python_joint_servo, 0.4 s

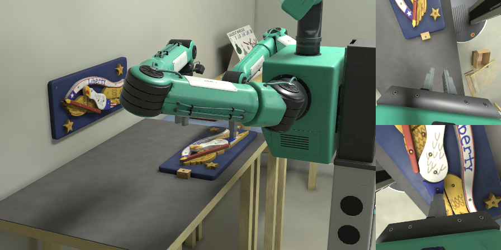R joints 101 59 -115 142 -99 76 15, 356 -231 54, 0 0 -100, 93 -38 0, 0. L joints 112 54 -91 135 111 -93 -33, 377 198 231, 0 0 -100, -90 43 0, 21. Torso joints 611. Base. Camera -252 1619 715, 37 -88 -31, -92 -39 0
right.servo_j([1.769, 1.027, -2.016, 2.477, -1.731, 1.325, 0.263])
right.gripper.move(0.000)
left.servo_j([1.947, 0.938, -1.580, 2.359, 1.938, -1.618, -0.583])
left.gripper.move(0.021)
torso.move(0.611)
base.move(0.000, 0.000, 0.000)

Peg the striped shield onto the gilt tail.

right.servo_j([1.771, 1.028, -2.009, 2.481, -1.722, 1.331, 0.266])
left.servo_j([1.951, 0.938, -1.577, 2.359, 1.942, -1.620, -0.582])
torso.move(0.610)
base.move(0.000, 0.000, 0.001)
